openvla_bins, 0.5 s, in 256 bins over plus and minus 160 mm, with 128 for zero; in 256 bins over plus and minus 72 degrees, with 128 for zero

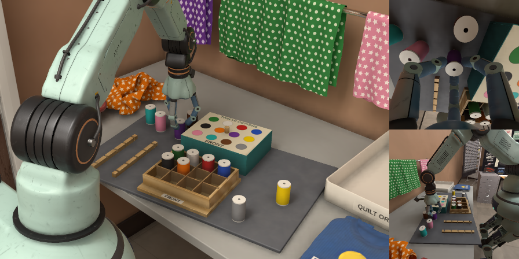R -43 -24 1552, 0 86 51, 62 40 -67, 30, tips 0 -23 147, 20 11 147, -20 11 147. Base. Camera 1603, 0 -86 -50

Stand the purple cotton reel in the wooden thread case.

129 101 107 128 128 128 22 128 133 125 121 123 124 136 124 123 128 128 128
